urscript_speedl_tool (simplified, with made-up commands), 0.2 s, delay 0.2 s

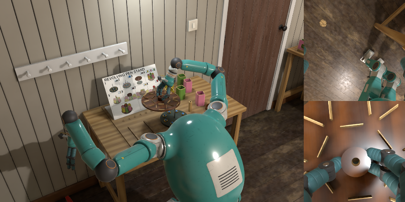R 27 981 1542, -41 89 -21, -45 1 89, 31, tips 0 -23 145, 12 24 146, -12 25 146. L -394 989 1031, 0 100 0, 31 0 95, 126, tips 0 75 145, 12 -74 147, -12 -74 147. Base. Camera 1998, -2 55 84, 100 3 0

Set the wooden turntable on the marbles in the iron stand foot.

right: speedl(in_tool([-0.149, 0.008, -0.076, 0.00, 0.00, 0.00]), a=5)
right: rq_move(223)
right: set_thumb([0.000, 0.000, 0.000])
right: set_index([0.000, 0.000, 0.000])
right: set_middle([0.000, 0.000, 0.000])
left: speedl(in_tool([0.000, 0.000, 0.000, 0.00, 0.00, 0.00]), a=5)
left: rq_move(0)
left: set_thumb([0.000, 0.000, 0.000])
left: set_index([0.000, 0.000, 0.000])
left: set_middle([0.000, 0.000, 0.000])
set_base([0.000, 0.000, 0.00])
